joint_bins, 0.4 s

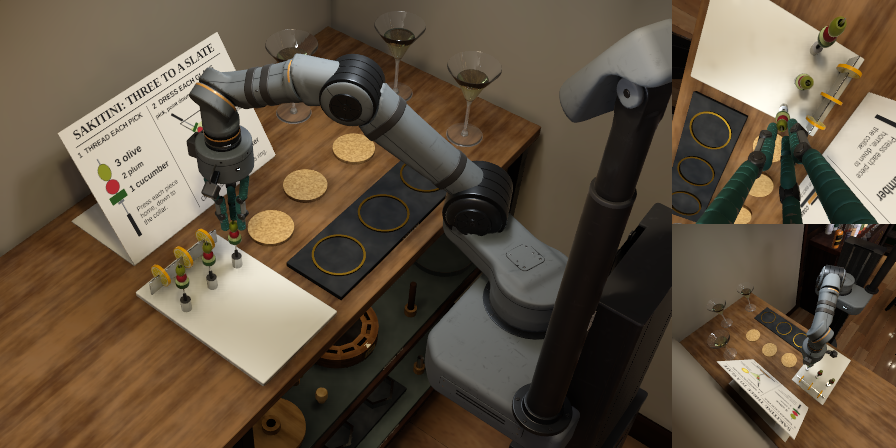R joints 19 -43 43 70 -23 82 21, 612 134 128, -3 0 -100, 34 94 -1, 19. Torso joints 816. Camera -268 945 1369, 42 -54 -73, -78 -62 1

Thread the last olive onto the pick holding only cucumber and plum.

128 127 128 129 129 127 129 63 128
